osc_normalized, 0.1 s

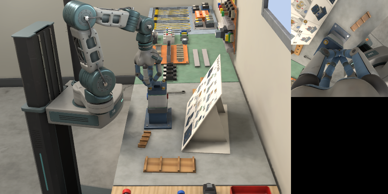R 320 70 1008, 4 6 -100, -100 -7 -4, 5, tips 0 -12 158, 13 0 158, 0 12 158, -13 0 158. Base. Camera 767 -1436 1713, -27 86 -44, 96 27 -5

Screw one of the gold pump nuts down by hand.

[0.000, 0.001, -0.005, 0.001, -0.013, 0.127, 0.96, 0.000, 0.000, 0.000, 0.000, 0.000, 0.000, 0.000, 0.000, 0.000, 0.000, 0.000, 0.000, 0.000, 0.000, 0.000]
